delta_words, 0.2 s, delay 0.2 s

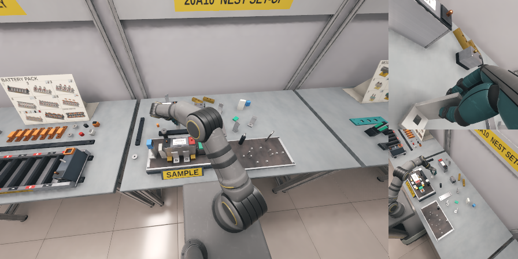R -102 619 523, 14 99 -9, 52 0 86, 3, tips 12 30 105, 18 45 105, 4 46 105. Base. Head -6 53. Camera 691, 0 80 61, 100 0 0

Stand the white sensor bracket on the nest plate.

R right 1 up 6 close 3t500516495i499491496m500497499 B500500500
